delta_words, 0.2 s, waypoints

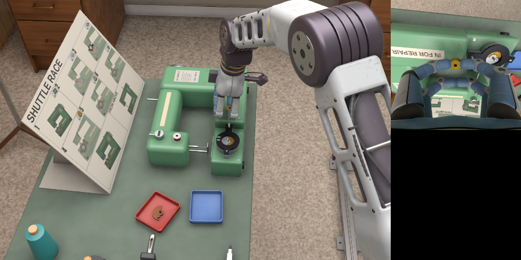R 33 891 853, -15 99 1, -1 1 -100, 13, tips 18 -15 130, 18 14 130, -18 6 126, -18 -7 126. Base. Camera 999, -3 75 66, 100 4 0

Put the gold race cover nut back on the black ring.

R left 3 down 1 near 28 ccw 1 close 13t500507497i500487493m500497498r500504498 B500501500
